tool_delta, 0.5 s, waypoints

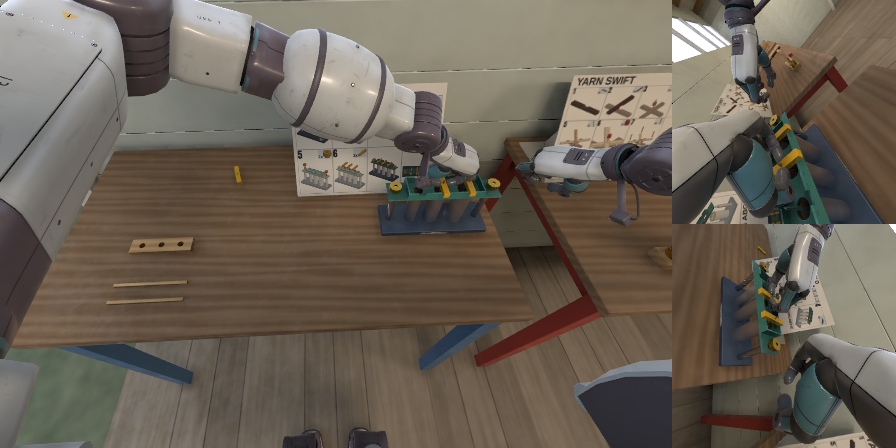R 488 521 480, 31 88 35, -75 0 67, 8, tips 24 38 133, 26 78 135, 9 54 93. L 263 546 505, 0 96 30, -100 3 -9, 2, tips 24 -42 133, 27 -73 135, 9 -55 83. Base. Head -3 55. Camera 695, 0 82 57, 100 0 0

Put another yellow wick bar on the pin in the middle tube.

R500500500500500500499t500500500i500500500m500500499 L500500500500500500506t500505500i499496500m500500499 B500500500 E500500
